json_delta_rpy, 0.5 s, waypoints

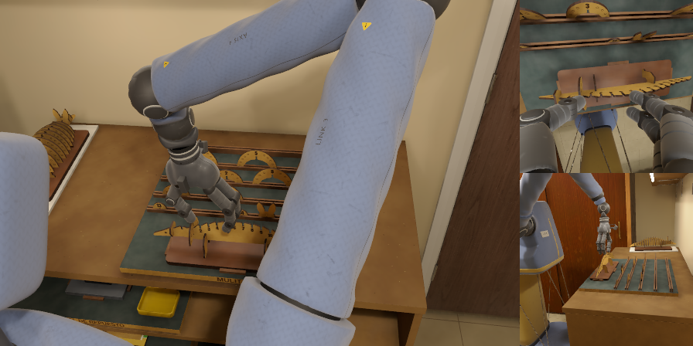R 580 -57 136, 2 -14 -99, -16 -98 14, 72, tips 0 -47 175, 15 48 179, -15 47 178. Base. Camera -147 -307 905, 75 13 -65, 14 -99 -4

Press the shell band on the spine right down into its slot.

{"arm": {"position": {"x": 0.9, "y": -0.3, "z": -0.8}, "rotation": {"roll": -0.8, "pitch": 0.6, "yaw": -0.1}, "grip": 0.49, "thumb": {"thumb_x": 0.0, "thumb_y": -3.7, "thumb_z": 2.5}, "index": {"index_x": 0.0, "index_y": -1.9, "index_z": -0.7}, "middle": {"middle_x": 0.0, "middle_y": 0.4, "middle_z": 0.0}}}
